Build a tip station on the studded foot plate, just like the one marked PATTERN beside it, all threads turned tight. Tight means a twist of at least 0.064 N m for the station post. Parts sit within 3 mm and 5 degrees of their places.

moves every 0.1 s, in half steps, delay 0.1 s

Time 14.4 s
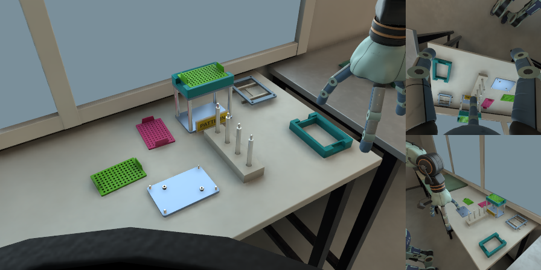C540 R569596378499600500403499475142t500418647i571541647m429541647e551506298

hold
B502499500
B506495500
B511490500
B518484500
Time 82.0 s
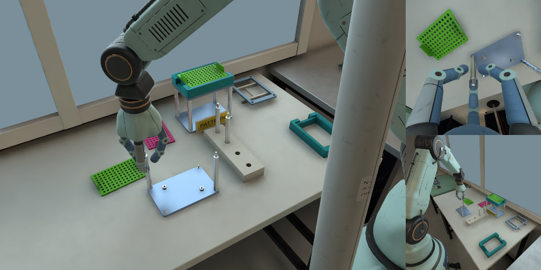C540 R465634389500600500588500453022t500481647i516510646m484510646e533522370

hold
Rt500505500i497498501m503498501
hold
R500500500500502500500t500505500i496497500m504498500
Rt500505500i495497500m505497500
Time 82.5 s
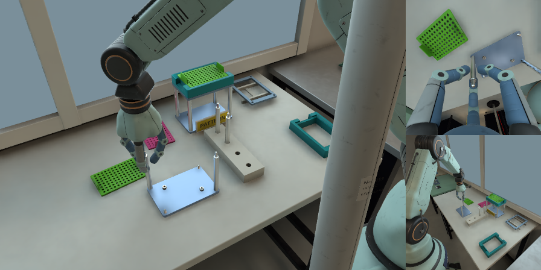C540 R465634389500600500588500453016t500485647i514509647m486508647e533522370

R500500500500504500500t500502499i497498498m503498498
R500500500500514500500t500505497i493496496m507496496
R500500500500554500500t500509495i488493493m511493493
R500500500500596502500t500511494i486492492m513492492
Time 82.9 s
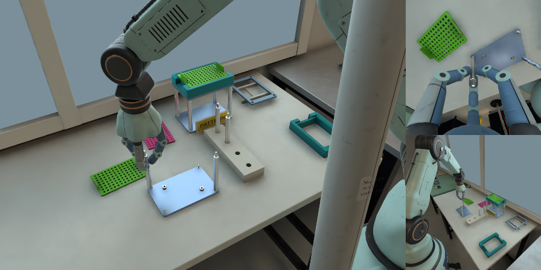C540 R465634389500600500583500444008t500488646i510506646m490506645e533522370

R500498500500614502500
R500498500500618500500i488493493
R500498500500618500500
R500498500500618502500
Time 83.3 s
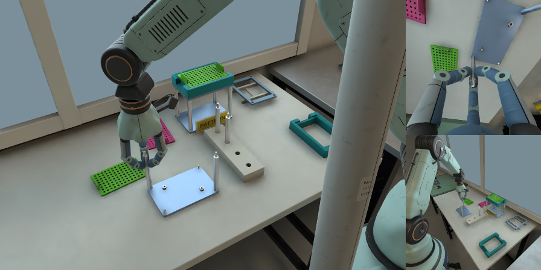C540 R465634389500600500513500401006t500488646i509505645m491506645e533522370

R500498500500618502500
R500498500500618500500
R500498500500618500500
R500498500500618502500
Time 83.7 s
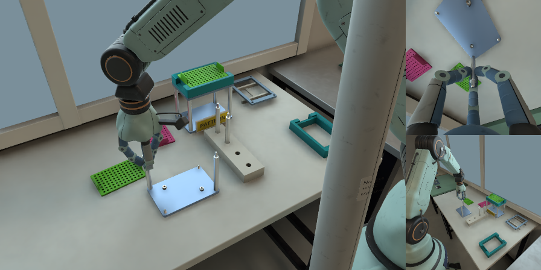C540 R465635389500600500431500427006t500488646i510505645m491506645e533522370

R502498500500620502500
R502498500498618502500
R500498500498616500500
R500498500500620500500
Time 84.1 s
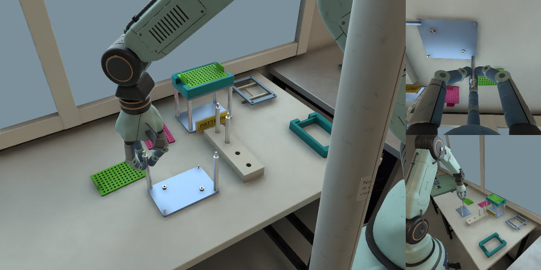C540 R465635389500600500400500508006t500489645i509505645m491506645e533522370

R502498498500618500500
R502498498500618502500
R500498500500618502500
R500496498500616500500
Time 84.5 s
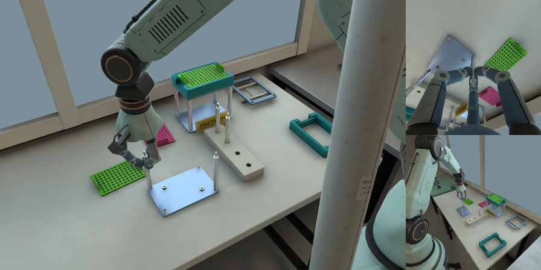C540 R465635389500600500444500583006t500489645i509505645m491506645e533522370

R500498498500616500500
R500498500500618502500m511491493
R502496498500620502500
R500496498500620502500
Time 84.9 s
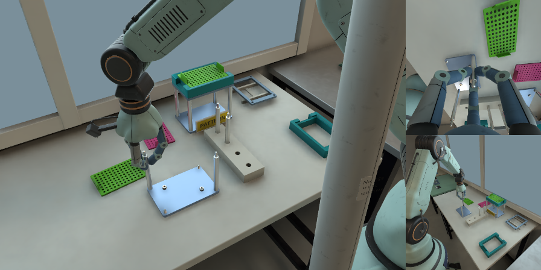C540 R465635389500600500528500596006t500489645i510506646m491506645e533522370

R500498498500620500500
R500498498500616500500
R500496500500616502500
R500496500500608502500
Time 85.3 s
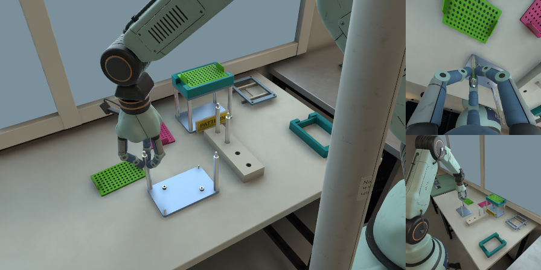C540 R465635389500600500592500539006t500489645i510505646m491506645e533522370

R500498498500570500500
R500498498500524500500
hold
R500496500500500500500
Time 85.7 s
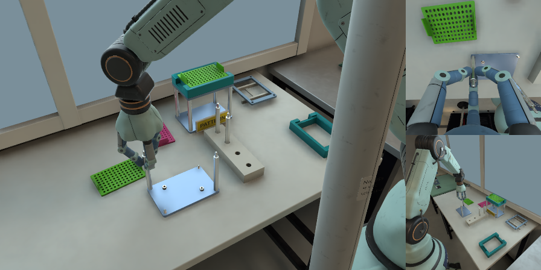C540 R465635389500600500600500497006t500489645i510505646m491506645e533522370

hold
Rt500507497i490495494m508494495
R500498500500498500500t500503499i497498498m503498498
R500498498500492500500t500499500i501501500m499501500
R500498498500474500500t500497500i503502500m497502500
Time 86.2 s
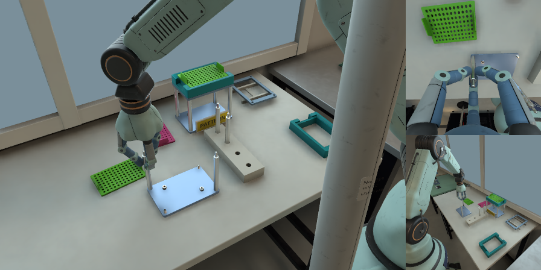C540 R465635389500600500600500498008t500488646i510506646m490506646e533522370

R500498500500452500500t500495500i504502500m496502500
R500500500500422500500
R500500500500400500500t500498500i503501500m497501500
R500500500500390500500t500498500i502501500m497501500
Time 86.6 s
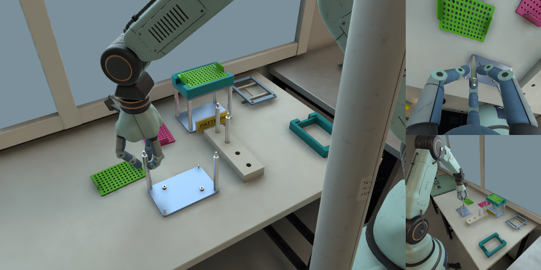C540 R465634389500600500591500542016t500483646i514508646m487508646e533522370

R500500500500386498500i502501500m497501500
R502500500500384498500m498501501
R500500500500386500500i501501501
R500500500500386500500t500499501
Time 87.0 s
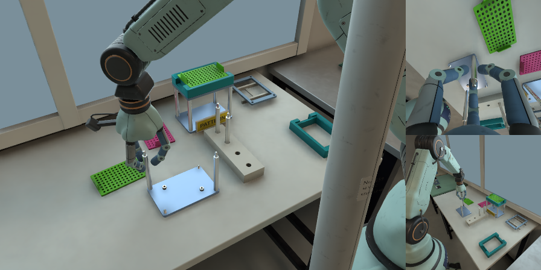C540 R465634389500600500527500596021t500482646i516509646m484509646e533522370

R500500500500386498500
R500500500500384498500
R500500500500384500500
R500500500500386500500
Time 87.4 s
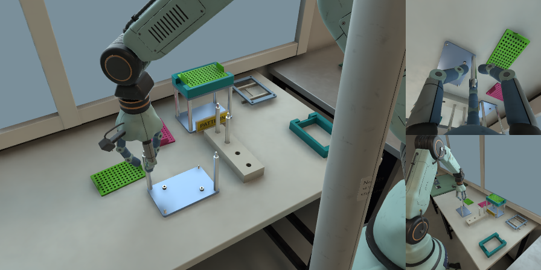C540 R465634389500600500445500583022t500481647i517509647m484509646e533522370

R500500500500384498500
R500500500500386498500
R500500500500386500500
R500500500500384500500
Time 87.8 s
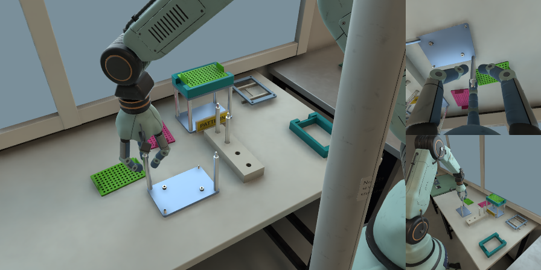C540 R465634389500600500401500512022t500481647i517509647m484509646e533522370

R500500500500386498500
R500500500500384498500
R500500500500388500500
R500500500500388500500
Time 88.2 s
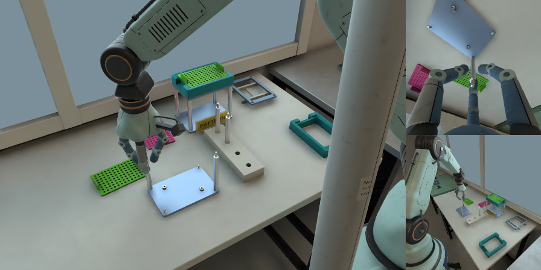C540 R465634389500600500427500432022t500481647i517509647m484509646e533522370

R500500500500386500500
R500500500500386500500
R500500500500386500500
R500500500502386500500
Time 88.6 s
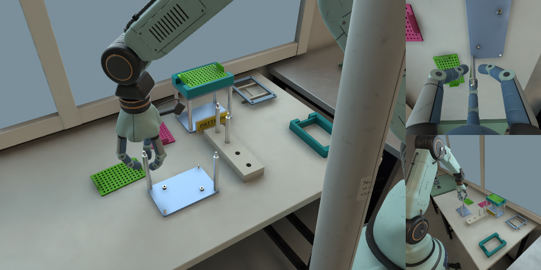C540 R465634389500600500504500400022t500481647i517509647m484509646e534522370

R500500500502386500500
R500500500500384498500
R500500500500392498500
R500500500500432500500
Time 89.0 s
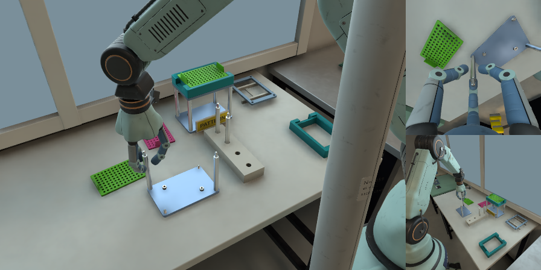C540 R465634389500600500578500437022t500481647i517509647m484509646e533522370

R500500500500476500500
hold
hold
Rt500506500i495497500m504498500
hold
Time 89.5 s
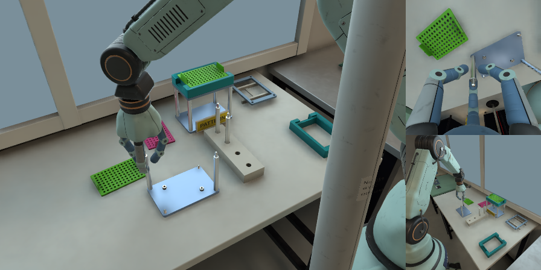C540 R465634389500600500589500454022t500481647i517509647m484509646e533522370

R500500500500502500500t500506500i495497500m504498500
R500500500500504500500t500505500i495497500m504498500
R500500500500506500500t500502499i498499499m501500500
R500500500500514500500t500504497i495497496m504497497
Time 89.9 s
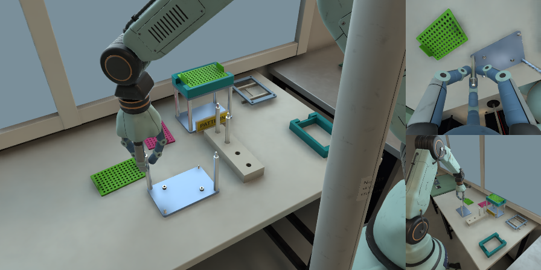C540 R465634389500600500588500453011t500487647i512507647m488507647e533522370

R500500500500552502500t500507496i491495494m508495495
R500500500500594502500t500509496i490494494m509495495
R500498500500614500500t500509496i489494494m508495495
R500498500500616500500t500509495i488493493m509494494
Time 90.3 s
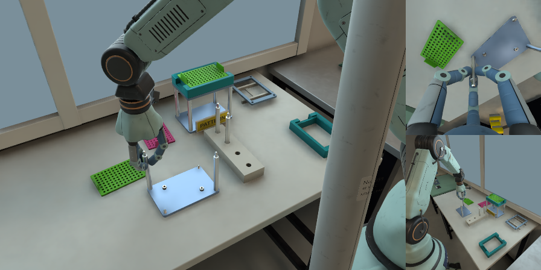C540 R465634389500600500563500423007t500489646i510506646m490506645e533522370

R502498500500618500500t500510494i487493492m511493493
R502498500500620502500
R500498500500616502500
R500498498500618500500t500510495i487492492
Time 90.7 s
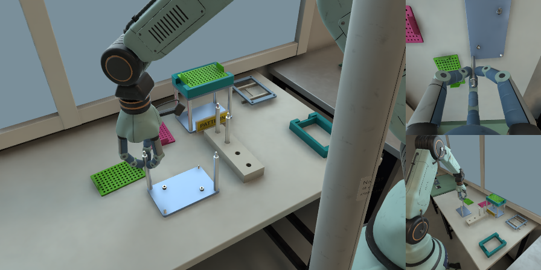C540 R465635389500600500481500402006t500489646i510506646m490505645e533522370

R500498498500620500500
R500498500500620502500
R502498500500616502500
R502498500498618500500
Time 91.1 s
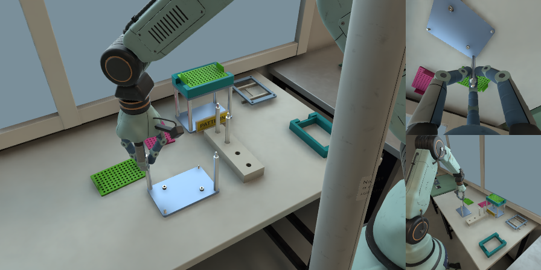C540 R465635389500600500411500454006t500489646i510505646m490505645e533522370

R500498500498618500500
R500498498500616502500
R500496498500616502500
R500496500500616500500
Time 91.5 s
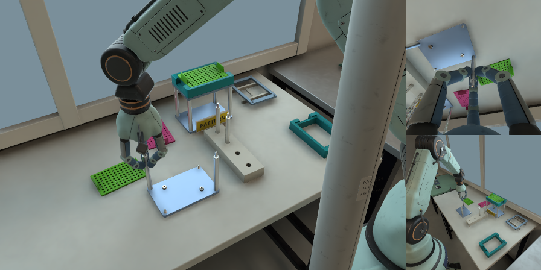C540 R465635389500600500409500540006t500489646i510505646m490505645e533522370

R500498500500620500500
R500498498500618502500
R500496498500620502500
R500496500500620502500
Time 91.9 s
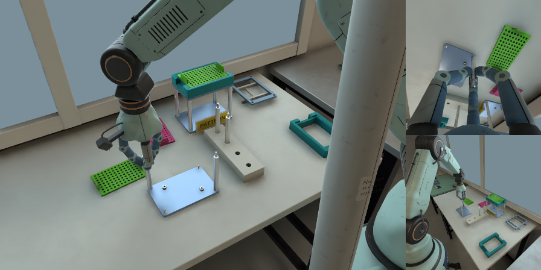C540 R465635389500600500472500596006t500489646i510506646m490506645e533522370

R500498500500620500500
R500496500500618500500
R500496500500618502500
R500496498500618502500
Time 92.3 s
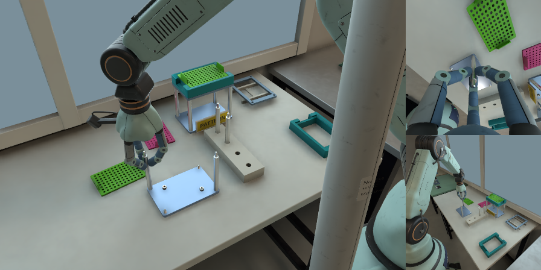C540 R465635389501600500558500581006t500489646i510506646m490506645e533522370

R500496498500618500500
R500498500500612500500
R500496500500570500500
R502496500500522500500
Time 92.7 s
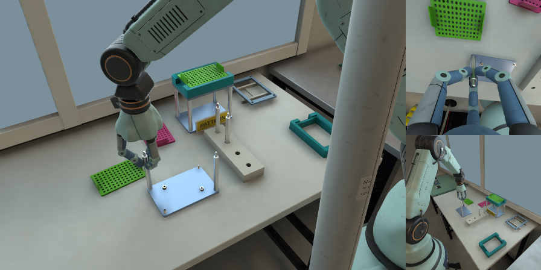C540 R465635389500600500600500507006t500489646i510506646m491506645e533522370

Rt500508496i490493494m510494494
Rt500507497i492494495m507496496
hold
hold
R500496500
R500494500
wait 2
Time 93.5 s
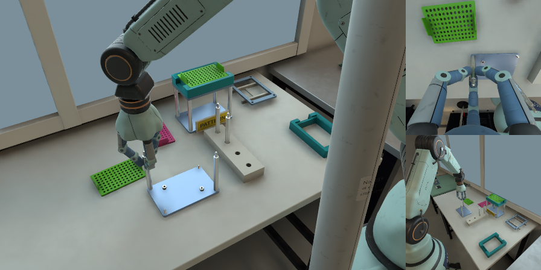C540 R465634389500600500600500498007t500488647i510505646m490506645e533522370

Rt500509495i490494494m509495494
Rt500510494i489493493m510494493
Rt500505498i494497497m505497497
R502496500500498500500t500499500i500499500m500500501
R502496500500484500500t500497500i502501500m498501500
R502496498500464500500t500496500i504502500m496502500
R500498498500438500500t500494500i505503500m494503500
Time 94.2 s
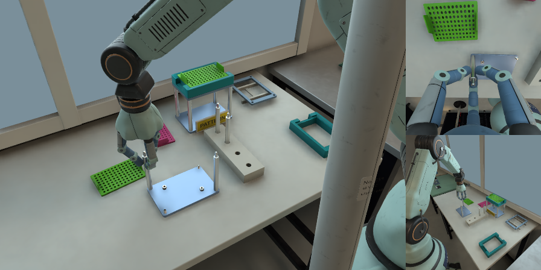C540 R465634389500600500600500507010t500486647i512506646m489506645e533522370

R500500500500408500500i504503500m495503501
R500502500500388500500
R500502500500382500500
R500500500500380498500i501501500
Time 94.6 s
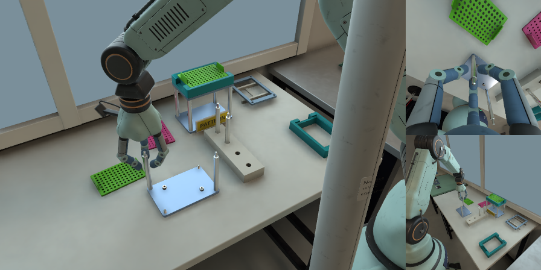C540 R465634389500600500571500570021t500481647i516509646m484509646e534521370

R500500500500380498500
R500500500500384500500
R500500500500382500500
R500500500500384500500
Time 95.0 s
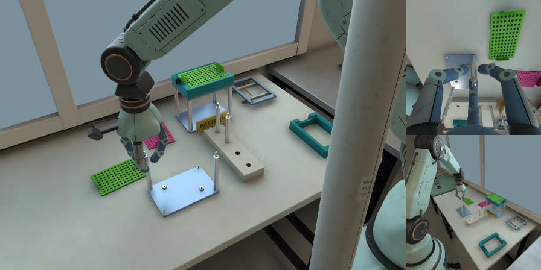C540 R465634389500600500490500600022t500481647i517509646m484509646e534521370

R500500500500380498500
R500500500500382498500
R500500500500382500500
R500500500500382500500
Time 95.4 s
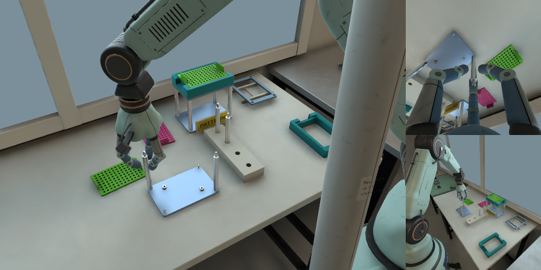C540 R465634389500600500417500555022t500481647i517509646m484509646e534522370

R500500500500380498500
R500500500500380498500
R500500500500384500500
R500500500500380500500
